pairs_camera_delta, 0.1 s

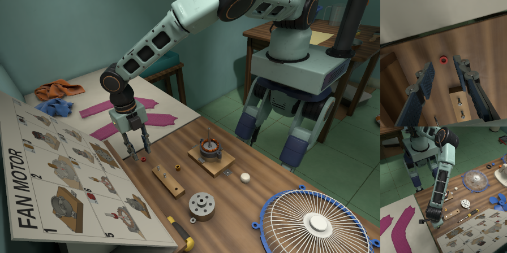R -174 86 765, 10 78 62, 77 -45 44, 39. Base. Camera 1338, -10 -77 -63

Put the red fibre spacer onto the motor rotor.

position x=+1 y=+10 z=+8 rotation rx=+0.0 ry=-0.1 rz=+0.1 | base forward=+0 left=+0 turn_left=+0.0
